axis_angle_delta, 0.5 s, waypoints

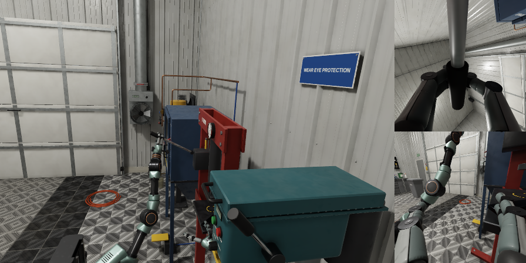R 494 220 24, -48 88 7, 88 48 3, 126, tips 0 -75 146, 12 74 147, -12 75 146. L 299 691 461, 14 63 77, -32 76 -57, 0, tips 0 4 142, 12 -2 143, -12 -7 143. Camera 252 -924 901, 19 95 -25, 98 -18 4

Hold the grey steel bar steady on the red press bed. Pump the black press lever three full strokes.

right position: 0.1 -0.1 -0.2; rotation: -0.56 0.83 0.04 1.0; thumb: 0.0 0.1 0.0; index: 0.0 0.0 0.0; middle: 0.0 -0.1 0.0
left position: -2.8 -0.6 -7.5; rotation: 0.03 -1.00 -0.01 12.4; thumb: 0.0 -2.0 -1.3; index: 0.0 1.5 -0.8; middle: 0.0 1.5 -0.8
